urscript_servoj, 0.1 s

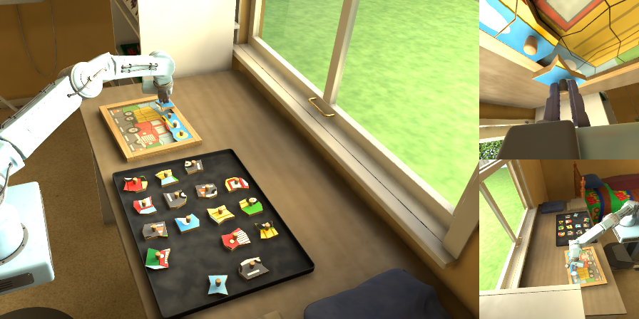R joints -47 73 -32 38 31 66 115, 660 505 833, 18 35 -92, -92 40 -2, 13. Torso joints 468. Base. Camera 254 -912 1689, 37 70 -61, 91 -41 7
servoj([-0.8134, 1.2758, -0.5622, 0.6675, 0.5329, 1.1546, 2.0058])
rq_move(209)
set_torso([0.468])
set_base([0.000, 0.000, 0.0000])

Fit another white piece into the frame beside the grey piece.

servoj([-0.8048, 1.3076, -0.5623, 0.6221, 0.5325, 1.1566, 2.0212])
rq_move(223)
